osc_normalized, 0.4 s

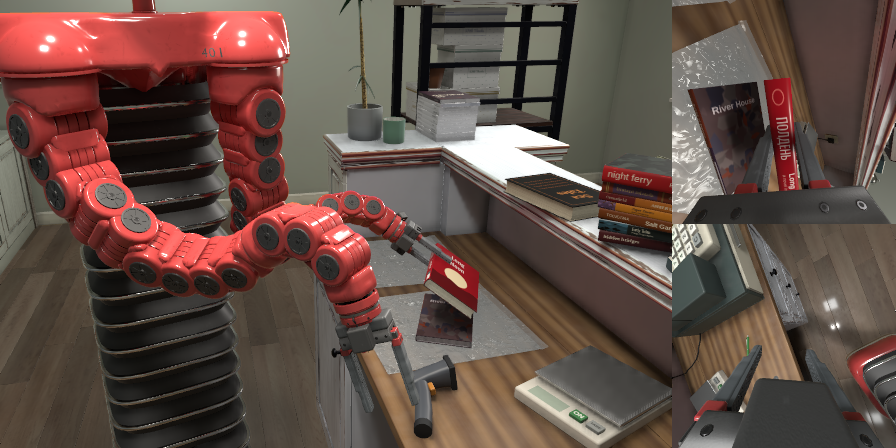R 591 217 210, 34 18 -92, -62 -70 -37, 64. L 122 671 149, 55 64 -54, 36 41 84, 25. Camera 1202 -182 778, -83 42 -36, 45 89 0

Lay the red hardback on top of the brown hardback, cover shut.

[0.000, 0.000, 0.000, 0.000, 0.000, 0.000, -0.61, 0.013, -0.014, -0.229, -0.009, 0.005, 0.013, 0.99]
